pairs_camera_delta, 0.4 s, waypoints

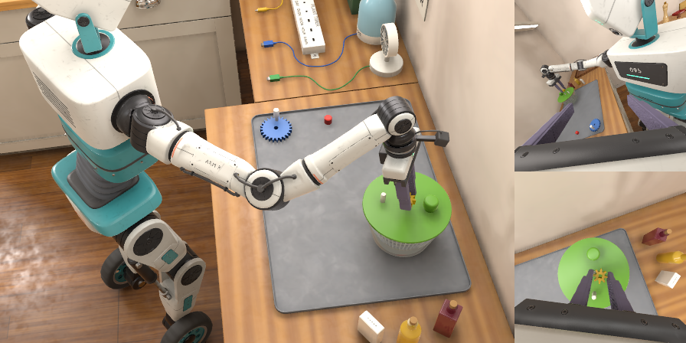R 339 59 1462, 25 65 72, -39 75 -54, 33. L -205 -479 1646, 24 95 -19, -91 29 28, 128. Base. Camera 2299, -6 -61 -79

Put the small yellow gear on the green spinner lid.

R: position x=+4 y=-6 z=+17 rotation rx=+0.4 ry=-1.4 rz=-1.5 grip=-32 | L: position x=+0 y=+0 z=+0 | base forward=+0 left=+0 turn_left=+0.0
